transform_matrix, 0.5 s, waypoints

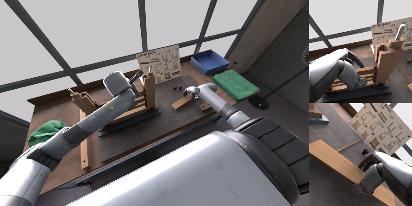R 495 -510 52, 2 -3 -100, 98 18 1, 46, tips 17 14 124, 26 77 124, 6 77 124, -13 42 57. L 509 -91 304, -2 -42 -91, -97 -22 12, 19, tips 17 -22 123, 26 -70 125, 6 -44 75, -13 -41 66. Base. Head -24 55. Camera 117 -31 742, 52 -23 -82, -41 -91 0
right matrix: -0.184 0.983 0.021 0.495 0.982 0.185 -0.031 -0.510 -0.034 0.015 -0.999 0.052; gripper: 0.046; thumb: 0.017 0.014 0.124; index: 0.026 0.077 0.124; middle: 0.006 0.077 0.124; ring: -0.013 0.042 0.057
left matrix: 0.247 -0.969 -0.017 0.509 -0.879 -0.217 -0.424 -0.091 0.407 0.119 -0.906 0.304; gripper: 0.019; thumb: 0.017 -0.022 0.123; index: 0.026 -0.070 0.125; middle: 0.006 -0.044 0.075; ring: -0.013 -0.041 0.066
base: 0.000 0.000 0.000
head: -0.418 0.960

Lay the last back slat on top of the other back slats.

right matrix: -0.184 0.983 0.021 0.513 0.982 0.185 -0.031 -0.504 -0.034 0.015 -0.999 0.143; gripper: 0.031; thumb: 0.019 0.036 0.120; index: 0.025 0.066 0.122; middle: 0.006 0.067 0.121; ring: -0.013 0.041 0.057
left matrix: -0.062 -0.960 -0.273 0.397 -0.918 0.162 -0.361 0.022 0.391 0.228 -0.892 0.254; gripper: 0.018; thumb: 0.016 -0.022 0.124; index: 0.026 -0.069 0.125; ring: -0.013 -0.040 0.066
